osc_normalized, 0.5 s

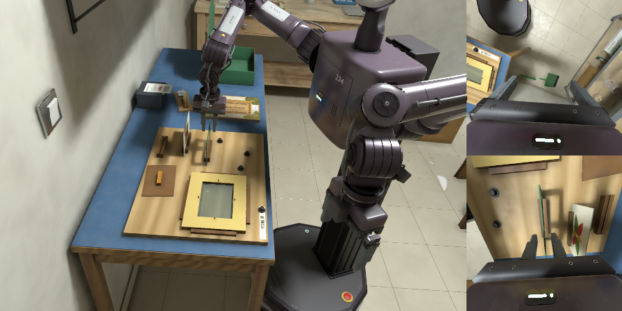R 431 -240 119, 0 -1 -100, 94 -35 0, 28. L 361 454 312, 0 0 -100, 0 100 0, 110. Base. Camera 739 807 874, -28 -73 -63, -95 32 6

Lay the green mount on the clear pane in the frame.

[0.002, 0.001, -0.006, 0.000, 0.000, 0.000, 0.95, 0.000, 0.000, 0.000, 0.000, 0.000, 0.000, -1.00, 0.000, 0.000, 0.000]
